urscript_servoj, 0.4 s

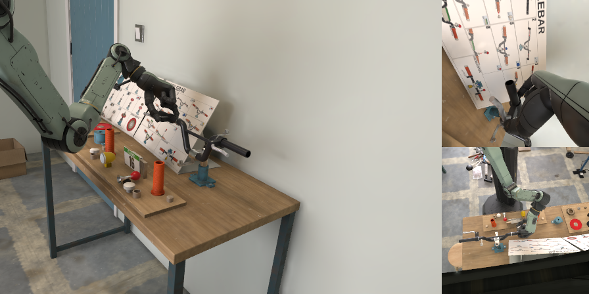R joints -67 30 103 -54 -107 -11, 452 418 194, 35 -59 -73, 83 56 -4, 36, tips 19 18 148, 19 92 150, 8 54 75, -13 51 67. Torso joints 594. Base. Camera 459 -721 498, 16 93 -33, 99 -13 11
servoj([-1.1763, 0.5220, 1.7973, -0.9392, -1.8589, -0.1980])
rq_move(176)
set_thumb([0.019, 0.018, 0.148])
set_index([0.019, 0.092, 0.150])
set_middle([0.008, 0.054, 0.075])
set_ring([-0.013, 0.051, 0.067])
set_torso([0.594])
set_base([0.000, 0.000, 0.0000])

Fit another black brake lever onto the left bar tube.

servoj([-1.1596, 0.5130, 1.8157, -0.9323, -1.8550, -0.2128])
rq_move(210)
set_thumb([0.021, 0.052, 0.140])
set_index([0.024, 0.060, 0.142])
set_middle([0.008, 0.053, 0.076])
set_ring([-0.013, 0.050, 0.068])
set_base([0.000, 0.000, -0.0004])
